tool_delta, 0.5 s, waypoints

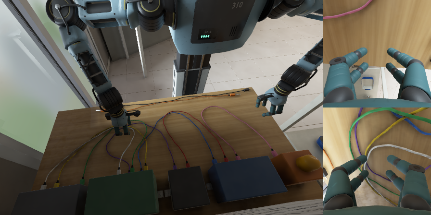R -199 620 335, 0 100 0, 9 0 -100, 39, tips 19 -27 131, 19 28 131, -19 27 131, -19 -27 131. L 493 619 426, 0 100 0, -20 0 98, 39, tips 18 28 131, 19 -27 131, -19 -27 131, -19 27 131. Base. Camera 674, -3 81 59, 100 4 0

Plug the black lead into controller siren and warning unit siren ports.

R500501500500500500499t500500500i500500501m500500500r500500500 L500499500500500500501i500500500m500500500r500500500 B455496500
